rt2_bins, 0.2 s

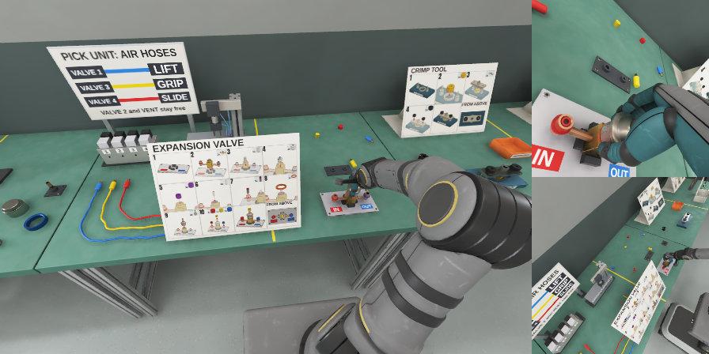R 485 -188 65, -2 0 -100, 93 -37 -2, 27, tips 14 19 104, 18 58 105, 3 60 104. Base. Camera 19 151 655, 69 -8 -72, -11 -99 0

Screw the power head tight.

0 129 127 128 128 126 61 216 127 128 128 128 128 128 128 128 128 128 128 128
